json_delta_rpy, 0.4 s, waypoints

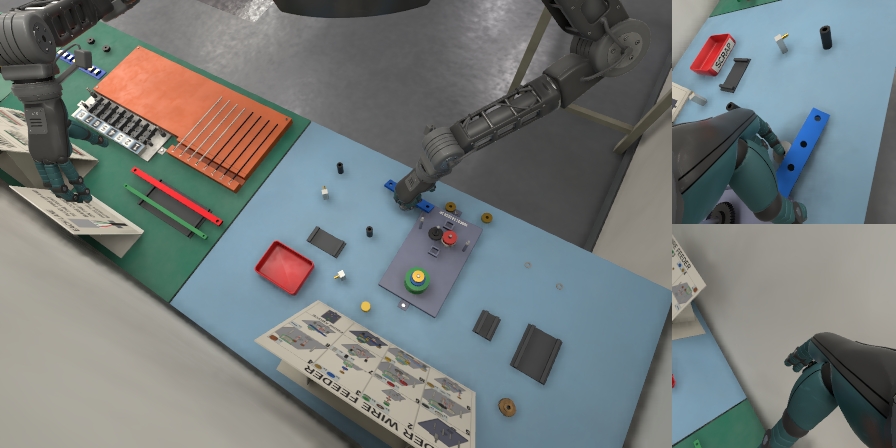R 405 -466 411, 0 0 -100, 100 0 0, 96, tips 15 -12 123, 21 106 124, 4 106 125, -13 107 122. L 258 159 36, -12 32 -94, -36 87 34, 44, tips 15 -4 123, 16 -84 124, 6 -43 74, -10 -40 66. Base. Camera 751 64 974, -40 -12 -91, -6 99 -10

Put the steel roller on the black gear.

{"right": {"position": {"x": 0.3, "y": -0.4, "z": 0.4}}, "left": {"position": {"x": 6.7, "y": -6.2, "z": -1.0}, "rotation": {"roll": 0.2, "pitch": 0.0, "yaw": 0.1}, "grip": 0.50, "thumb": {"thumb_x": 0.6, "thumb_y": -0.2, "thumb_z": -0.5}, "index": {"index_x": -1.0, "index_y": -9.0, "index_z": 0.8}, "middle": {"middle_x": 0.0, "middle_y": 0.2, "middle_z": -0.4}, "ring": {"ring_x": 0.0, "ring_y": -0.3, "ring_z": -0.6}}}
